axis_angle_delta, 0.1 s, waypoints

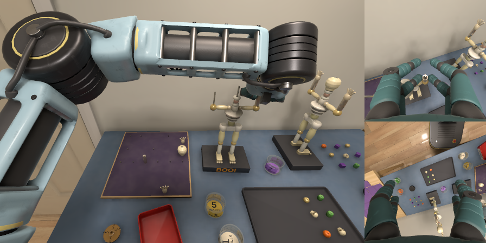R 381 -282 377, 0 0 -100, 0 100 0, 112, tips 19 -66 131, 19 66 131, -19 66 131, -19 -66 131. L 590 -24 269, 79 0 -62, 0 -100 0, 16, tips 19 17 131, 19 -16 131, -19 -13 131, -19 13 130. Base. Head 20 37. Camera 135 28 482, 75 27 -61, 34 -94 0

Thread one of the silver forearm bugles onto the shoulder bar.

right position: 0.0 0.1 0.0; rotation: -0.70 -0.71 0.02 0.1; index: 0.0 0.0 0.0; middle: 0.0 0.0 0.0; ring: 0.0 0.0 0.0
left position: -0.4 0.0 0.3; rotation: 0.03 -0.11 0.99 0.9; gripper: 1.9; thumb: 0.0 0.1 0.0; index: 0.0 -0.2 0.0; middle: 0.0 -0.3 0.0; ring: 0.0 0.3 0.0
base: 0.0 0.0 0.0
head: -1.0 0.2
